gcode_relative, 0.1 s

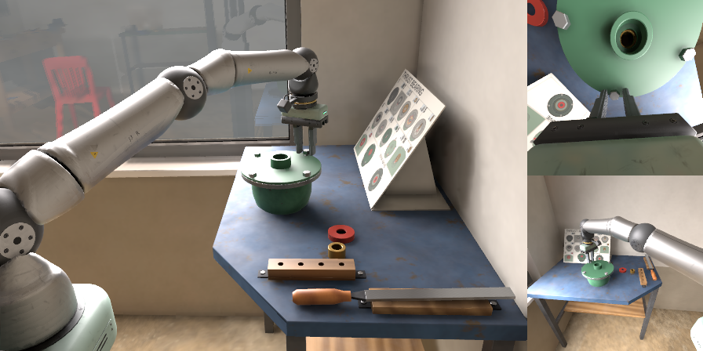R 637 -430 128, 3 -2 -100, 45 89 -1, 27. Camera -461 -428 553, 91 9 -41, 8 -100 -5

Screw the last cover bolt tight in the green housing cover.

G91 G1 X-0.4 Y0.4 Z-0.1 A-0.3 B0.4 C12.5 S27.0
